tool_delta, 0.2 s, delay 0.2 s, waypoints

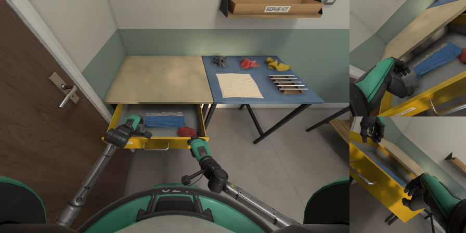R 82 568 227, -12 90 42, -22 -44 87, 13, tips 15 32 124, 21 61 125, 4 59 125, -13 59 122, -28 60 110. L -185 541 326, 1 97 22, 0 22 -97, 40, tips 15 -20 124, 22 -74 125, 4 -74 126, -13 -75 122, -27 -76 109. Base. Head 0 50. Camera 1354, 0 81 59, 100 0 0

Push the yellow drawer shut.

R496494510496500499493t500503500i500496500m500497500r500499500l500499500 L500499500501500500499t500500500i500500500m500500500r500500500l500500500 B500500500
